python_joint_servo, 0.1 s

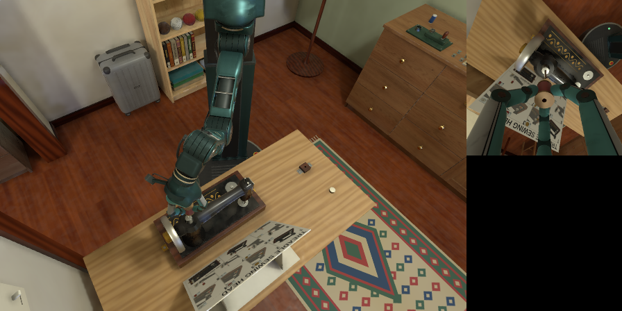R joints 15 65 76 -23 -104 -157, 628 -206 359, 2 0 -100, -64 77 -1, 25, tips 0 -20 152, 18 11 152, -18 11 152. Torso joints 624. Base. Camera 950 -125 1113, -54 8 -84, 10 99 3
arm.servo_j([0.258, 1.140, 1.322, -0.405, -1.822, -2.748])
arm.gripper.move(0.025)
arm.move_thumb(0.000, -0.020, 0.152)
arm.move_index(0.018, 0.011, 0.152)
arm.move_middle(-0.018, 0.011, 0.152)
torso.move(0.624)
base.move(0.000, 0.000, 0.000)

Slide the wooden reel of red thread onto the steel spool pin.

arm.servo_j([0.284, 1.137, 1.331, -0.402, -1.834, -2.759])
arm.gripper.move(0.010)
arm.move_thumb(0.000, -0.006, 0.145)
arm.move_index(0.000, 0.000, 0.142)
arm.move_middle(0.000, -0.001, 0.142)
